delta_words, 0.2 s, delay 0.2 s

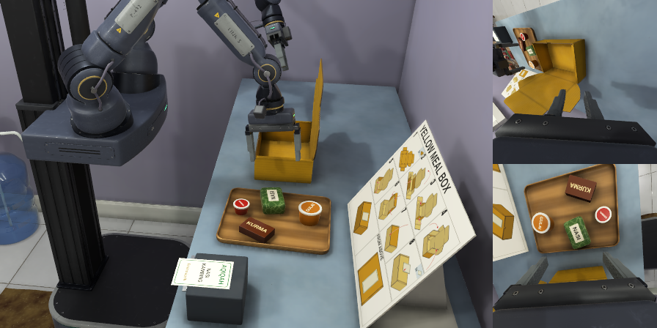R 84 664 1108, 12 98 -18, -96 16 21, 107. L 127 573 1516, 23 77 -60, 28 54 80, 35. Base. Camera 1593, 1 53 85, 100 -2 0

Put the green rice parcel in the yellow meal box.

R left 3 down 2 near 25 tipaway 5 cw 30 L away 1 tipaway 0 B500500500
